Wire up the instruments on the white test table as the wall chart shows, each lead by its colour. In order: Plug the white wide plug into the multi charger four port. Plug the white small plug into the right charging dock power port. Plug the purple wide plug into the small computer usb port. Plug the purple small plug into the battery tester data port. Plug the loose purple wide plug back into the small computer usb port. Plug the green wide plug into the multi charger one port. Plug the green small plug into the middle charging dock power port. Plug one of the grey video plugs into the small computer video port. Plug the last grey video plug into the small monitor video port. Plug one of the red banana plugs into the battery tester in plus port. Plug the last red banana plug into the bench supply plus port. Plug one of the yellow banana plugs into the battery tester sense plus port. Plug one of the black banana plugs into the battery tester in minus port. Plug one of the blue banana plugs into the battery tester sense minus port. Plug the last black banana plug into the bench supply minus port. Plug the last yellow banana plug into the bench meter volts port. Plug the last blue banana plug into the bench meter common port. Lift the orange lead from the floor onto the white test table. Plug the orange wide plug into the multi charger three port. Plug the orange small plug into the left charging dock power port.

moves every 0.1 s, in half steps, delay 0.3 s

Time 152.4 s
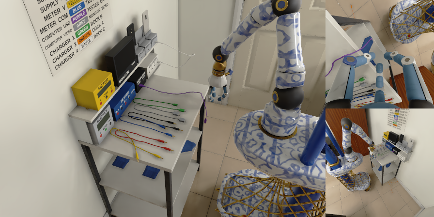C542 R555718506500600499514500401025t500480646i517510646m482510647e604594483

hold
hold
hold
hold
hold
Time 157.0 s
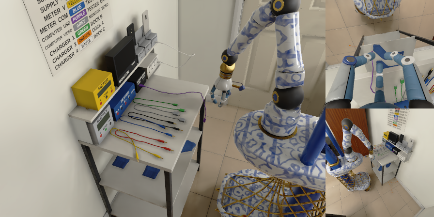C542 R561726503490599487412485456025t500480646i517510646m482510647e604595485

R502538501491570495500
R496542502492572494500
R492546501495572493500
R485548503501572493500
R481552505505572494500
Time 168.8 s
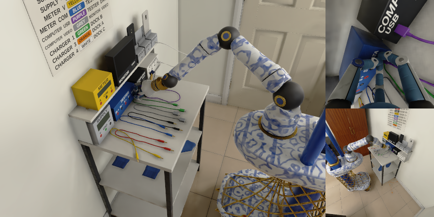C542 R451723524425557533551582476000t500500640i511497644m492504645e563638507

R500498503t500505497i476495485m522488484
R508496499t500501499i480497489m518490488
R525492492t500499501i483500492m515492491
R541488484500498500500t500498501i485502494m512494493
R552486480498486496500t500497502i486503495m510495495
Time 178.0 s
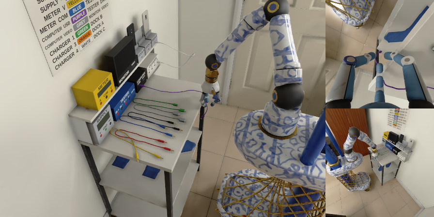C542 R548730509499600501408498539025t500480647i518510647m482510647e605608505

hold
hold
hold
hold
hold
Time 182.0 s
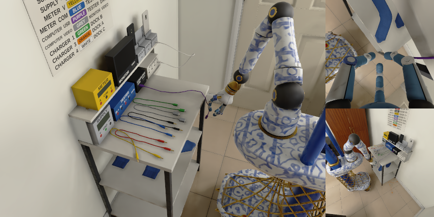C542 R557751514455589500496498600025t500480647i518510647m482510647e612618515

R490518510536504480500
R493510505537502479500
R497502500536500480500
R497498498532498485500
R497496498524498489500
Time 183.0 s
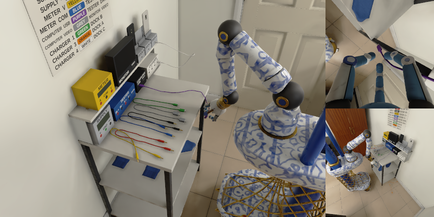C542 R554760520474585546499452588025t500480647i518510647m482510647e560626496

hold
hold
hold
R498500499
hold
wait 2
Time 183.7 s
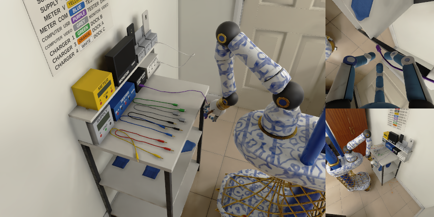C542 R554760519475584548498450587025t500480647i518510647m482510647e559626495

R496510499
R493520499498502499500
R489528504497508500500
R485530509497514500500
R486526512496518499500
R487520513496520499500
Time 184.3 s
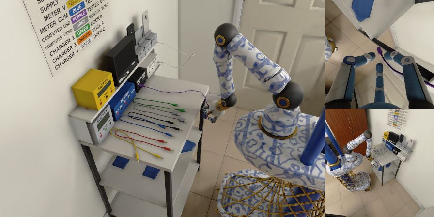C542 R553762519476585547499451587025t500480647i518510647m482510647e557628495

R493512509497514500500
R495508506
R498502503500502500500
hold
hold
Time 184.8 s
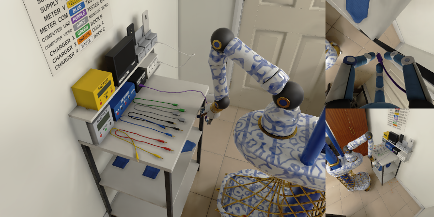C542 R550768522482586548511453588025t500480647i518510647m482510647e554633495

hold
hold
hold
R502500501
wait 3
Rt500505500i496498500m504498500
hold
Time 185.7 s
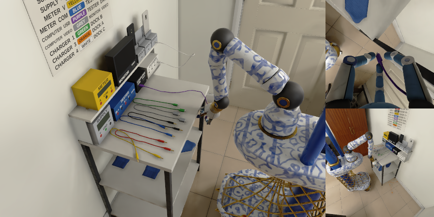C542 R549768522483586548511453588025t500480647i518510647m482510647e554633495

Rt500505500i495497500m504498500
Rt500505500i495497500m504498500
Rt500505500i495497500m504498500
Rt500505500i495497500m504498500
Rt500500499i499500500
Rt500503498i495497497m505497497
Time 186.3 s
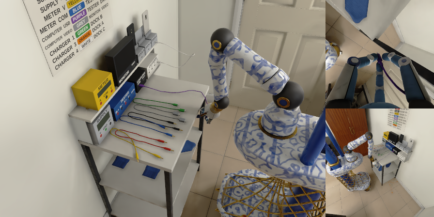C542 R549768522483586548511453588013t500486647i513507647m486508647e554633495

Rt500505497i492495494m507496495
Ri492495495
Rt500504499i496498498m503498499
Rt500504498m501499500
Ri498497499m501498500
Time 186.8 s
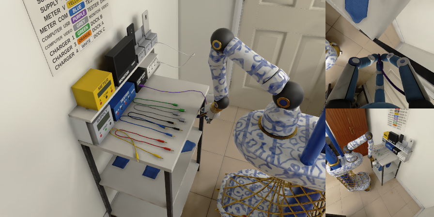C542 R549768522483586548511453588006t500488646i509506646m491506645e554633495

hold
hold
hold
hold
hold
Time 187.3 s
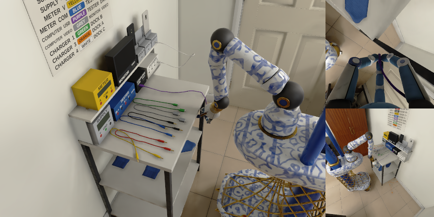C542 R549768522483586548511453588006t500489646i509506646m490506646e554633495

hold
hold
Ri498495498
hold
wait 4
R511500496t500507497i494493496m505495497
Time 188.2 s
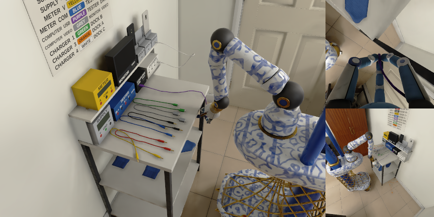C542 R549768522483586548511453588006t500488646i510505646m490505646e554633495

R523498493499500502500t500512494i488490492m511492493
R544484496489504504500t500514493i486489490m513491491
R562466506482512506500m512492492
R579446520478520511500t500514493i483491489m515492490
R585432532479528517500t500516491i481489487m517491488
R580422551485538522500t500517490i479488485m519489486
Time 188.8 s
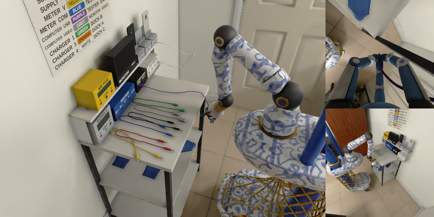C542 R556766522482588544514458590004t500489646i509505646m492504645e558632498

R567416566491548524500t500518489i478487483m520488485
R550410576500554526500i478487484
R536404580506556531500t500517490
R514400578513554536500
R494398572516550538500
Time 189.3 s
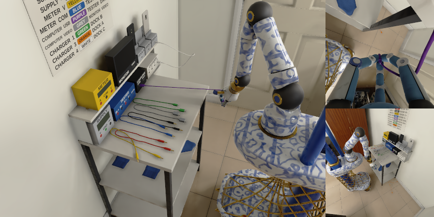C542 R573749532480590539543472586002t500491645i509505646m493505644e589612504

R467400561516544544500
R444406548517536549500
R415424532512526553500
R395442516506516553500
R380464499499508553500
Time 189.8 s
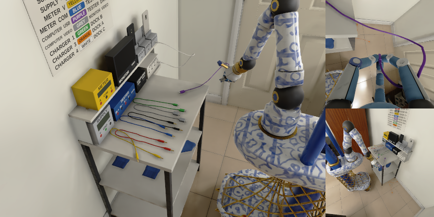C542 R573720553474576559586490551002t500490646i507506645m493504644e606598491

R376480486493504553500
R372490477486500553500
R374496471480498551500
R377502466476498550500
R376504460470498550500
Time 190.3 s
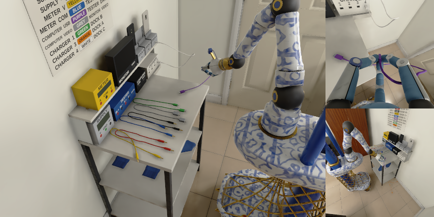C542 R544708554450559563587532539002t500490646i507506645m493504644e607598492

R377506456466498549500
R378508454461500548500
R378512451457500548500
R379516450453498547500
R382520449451498545500
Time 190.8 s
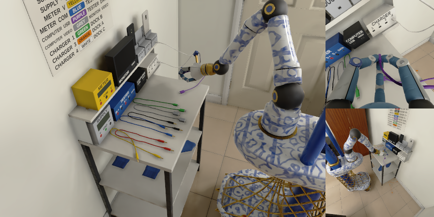C542 R511708544427547550563574524002t500490646i507506645m493504644e605610508

R382526447449500544500
R384536446448500540500
R390544448450500537500e453646534
R404546457458500530500
R421544465468502523500
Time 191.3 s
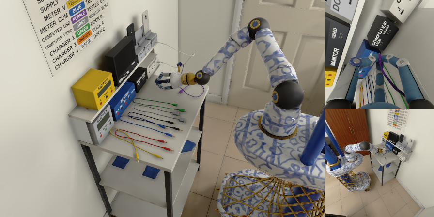C542 R480712531412533534529594485002t500490646i507506645m493504644e598637525

R446534475479502517500
R467524481490500510500
R485514490496498505500
R495506493t500512493i486489490m513493491
Rt500512494m512493492
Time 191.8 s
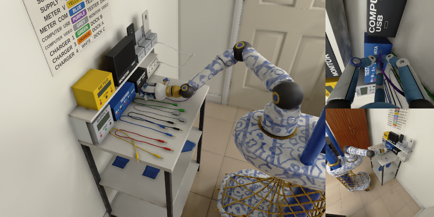C542 R459721523406522527508589456002t500490646i506506645m493504644e587667529

hold
hold
hold
hold
hold
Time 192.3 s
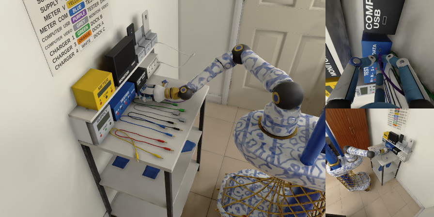C542 R458722522406521526508589455002t500490646i507506645m493504644e586671529

hold
hold
hold
hold
hold
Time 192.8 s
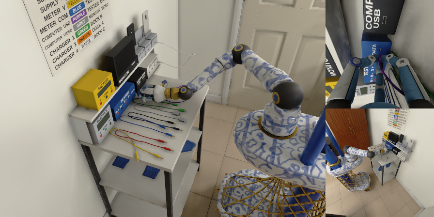C542 R458722522406521526508589455002t500490646i507506645m493504644e586671529

hold
hold
hold
hold
hold
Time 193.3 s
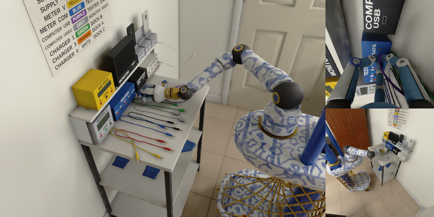C542 R458722522406521526508589455002t500490646i507506645m493504644e586671529

hold
hold
hold
hold
hold
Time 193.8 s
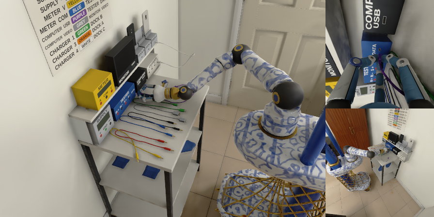C542 R458722522406521526508589455002t500490646i507506645m493504644e586671529

hold
hold
hold
hold
hold
hold
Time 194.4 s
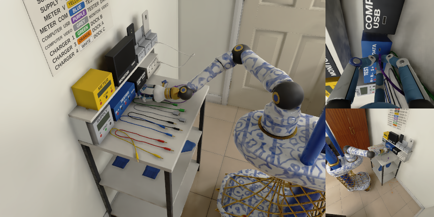C542 R458722522406521526508589455002t500490646i507506645m493504644e586671529

hold
hold
hold
hold
hold
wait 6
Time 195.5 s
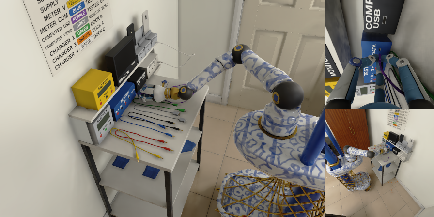C542 R458722522406521526508589455002t500490646i507506645m493504644e586671529

hold
hold
hold
hold
hold
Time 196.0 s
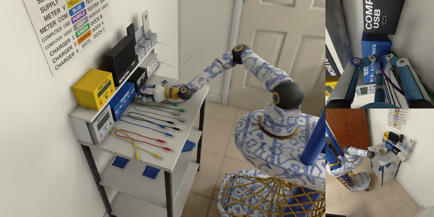C542 R458722522406521526508589455002t500490646i507506645m493504644e586671529

hold
hold
hold
R496502502502506501500
R490504503503510502500
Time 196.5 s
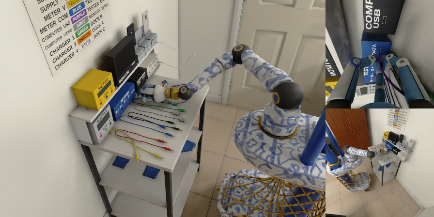C542 R458722522406521526508589455002t500490646i507506645m493504644e586671529

R489504501504510501500
R490502503506510502500
R489502504506512502500
R490504503503510502500
R494504501502506501500
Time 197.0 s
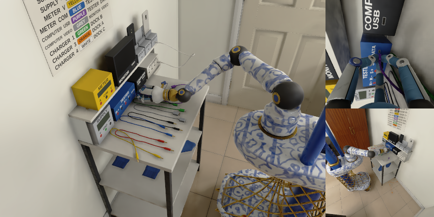C542 R457723522407520531505590457002t500490646i507506645m493504644e583672527

hold
hold
hold
hold
R497498500
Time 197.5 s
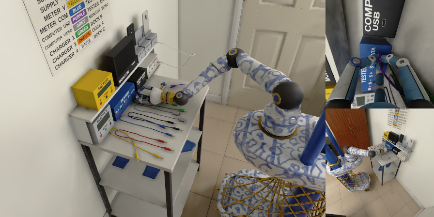C542 R455724523409518538501591459002t500490646i507506645m493504644e579674526

R493496502
R492496504
R492498504
hold
R497500500t500513493i486488490m513493492
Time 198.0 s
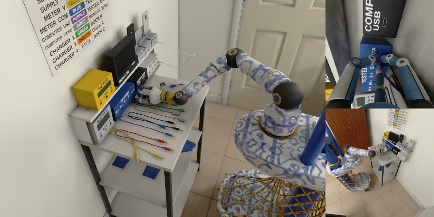C542 R454723523409518538501591459002t500490646i507506645m493504644e579674526

Rt500515491i483487487m515492489
Rt500517490i481486486m517490488
Rt500518490i481485485m518490487
hold
hold
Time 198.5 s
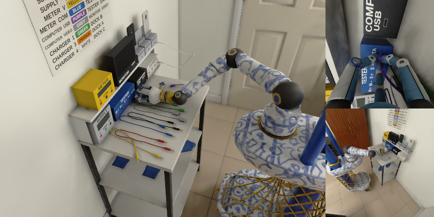C542 R453723524409518538501591459001t500490646i506507645m494503643e578674525

hold
hold
hold
R497500500500500497500
R496500502
R493502502498500496500
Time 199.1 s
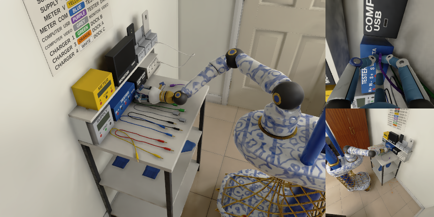C542 R453723524409518538501591459000t500491646i505507645m494503643e578674525

R492504504498500496500
R489504504
R488504506
R487504507
R487502507
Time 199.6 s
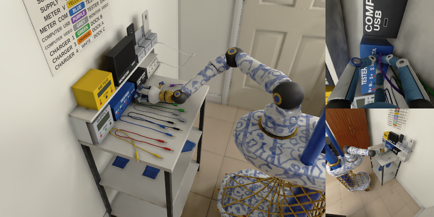C542 R453723524410520538503591458000t500491646i505507645m494503643e577673525

R487502507
hold
hold
hold
hold
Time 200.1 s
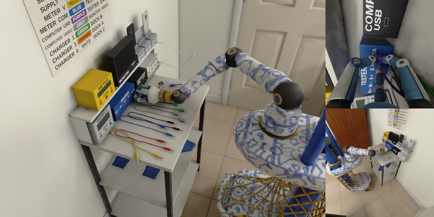C542 R452723524410520538503591458000t500491646i505507645m495503643e577673525

R489504507
R488504506
R485504506
R487506507500500503500
hold
R488504508
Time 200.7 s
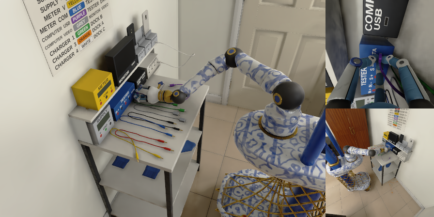C542 R452723524410520538503591458000t500491646i504507644m496502642e576673524

hold
hold
hold
hold
R491504505502500501500
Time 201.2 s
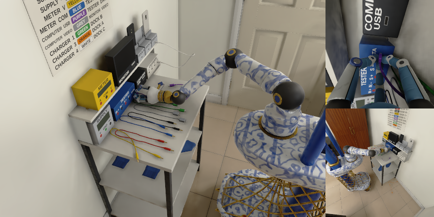C542 R452723524409519538502591459000t500491646i504507644m496502642e576674524

R492506504t500516491i484486488m514492491
R492506504500500503500t500515492i485487489m512493492
R492508504500500503500t500514492i486487490m511494493
R491508505500500503500t500513492i487488490
R491508505500500503500t500513493i488488491m510494494
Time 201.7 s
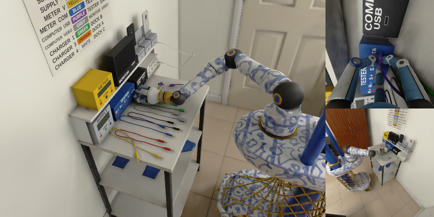C542 R452723523409518538501591459000t500491646i504507644m496502642e576674524

hold
Rm510495494
R492504507500500500500t500512493
hold
hold
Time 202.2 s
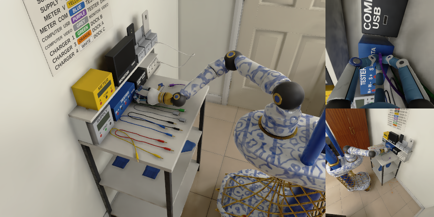C542 R452724523409516538499592460000t500490646i504507645m496502642e577677524

hold
hold
R491502505t500514492i486487489m512493492
R489502507t500518490i482485485m516491488
R487502507i481484484m517491487
R485502509t500518490m517491488
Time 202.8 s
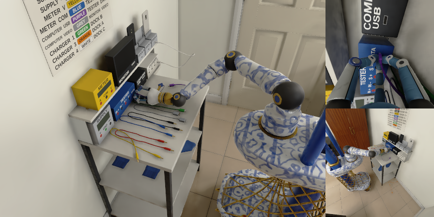C542 R452724523409515538499592460000t500490645i504507645m496502642e577677524

hold
hold
hold
R495500503i482485485m516491488
R496498502t500509494i490490491m508496494
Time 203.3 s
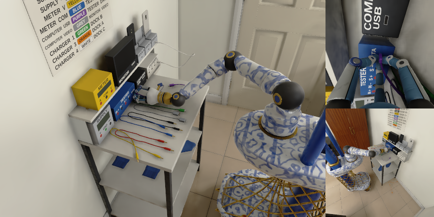C542 R451724524409515538499592460000t500491645i504508644m496502642e576677524

R497496500t500496499i505499499m494504501
R500496500t500487501i514504502m485509504
R504496498t500486502i515505503m483509505
R508496499t500486503i515504503m488507504
R511498496t500490503i512502502m495503502
R519498492t500494501i509502501e511486506
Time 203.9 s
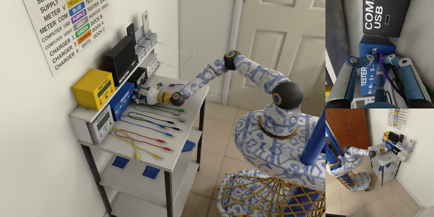C542 R451723523409516538499592460007t500487644i508510644m491505643e576676524

R527496488t500501500e517490508
R534494486t500504499i502502500e523494510
R542492482i499500500m501499500e528492512
R550490479t500503500i495499500e528486512
R550478479i495499500e530480514
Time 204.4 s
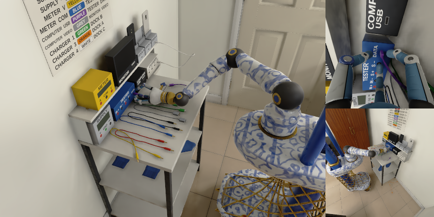C542 R455722522409516538499592460036t500473647i525512647m480512647e579674526

R545470482501500498500
R532470489510500490500
R521476493522498479500i499499500
R520474498539496464500
R524470499551496456500
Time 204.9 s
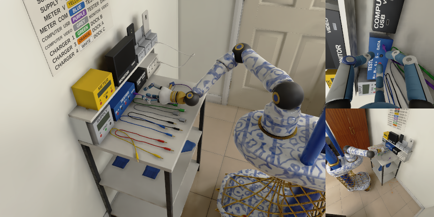C542 R467718517409516538499592460030t500478647i521512647m480511647e587669529

R527470501556494450500
R524476502557492448500
R522480505555490447500
R521482506552488447500
R521486509551486446500
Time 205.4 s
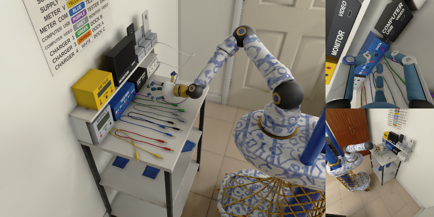C542 R474711516415530544534594500029t500478647i520511647m480511647e583645523

R521490512549484445500
R520494513545482446500
R520496513541478448500
R520500513537474450500
R520500516534472451500
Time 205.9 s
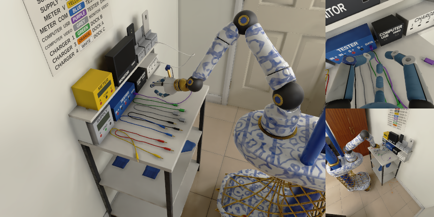C542 R480708518427545551567559545029t500478647i520511647m480511647e577621506

R519502518533468452500
R518502519533464452500
R518504519532460454500
R517504521531456455500
R516504525529450457500
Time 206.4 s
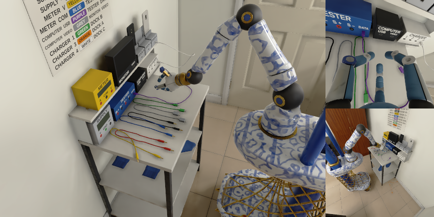C542 R485709522435558550565508575029t500478647i520511647m481511647e576609493

R513504526529446457500
R511502524528444458500
R510502523524444460500
R510500523523442462500
R508500525523440462500
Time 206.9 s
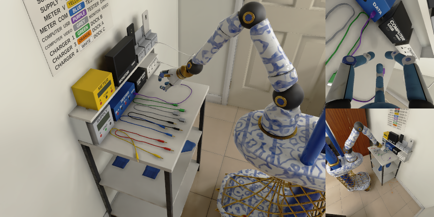C542 R489710528440569541521465591029t500478647i520511647m481511647e577605487

R507500523521440461500
R505500522520440459500
R504498524520440459500
R504498527520440459500
R501496524518440461500
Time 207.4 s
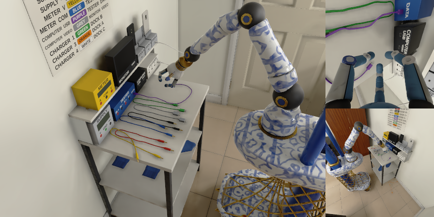C542 R491711533447580527465450579029t500478647i520511647m481511647e576605486

R501496524517438462500
R498494524516438464500
R497494523516436464500
R497496520513436467500
R497496520510440472500
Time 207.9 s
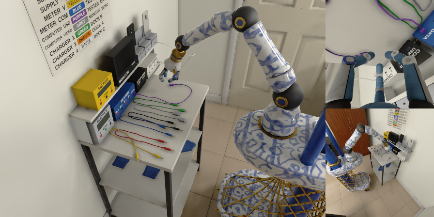C542 R493711539465592518415461535029t500478647i520511647m481511647e572610489

R497496513504462483500
R498498503501486493500
R500500500501498498500
hold
R500500500500496500500
